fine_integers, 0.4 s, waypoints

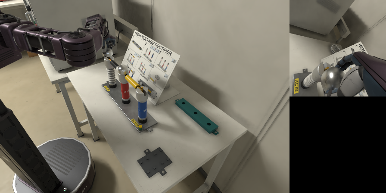R 395 -313 257, 0 -1 -100, 96 26 -1, 47, tips 13 9 105, 20 69 105, 5 69 105, -9 36 47, -18 35 43. Base. Camera -289 -879 701, 67 35 -66, 45 -89 -1
39535,-31322,25720,-19053,-24975,122,4750,1302,875,10450,1981,6915,10500,516,6854,10513,-881,3582,4674,-1837,3532,4270,0,0,0

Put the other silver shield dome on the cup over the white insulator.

43187,-28796,24320,-18961,-25042,63,3303,1379,2166,10339,1907,6339,10447,524,6191,10393,-852,3556,4691,-1799,3533,4261,24,90,-4
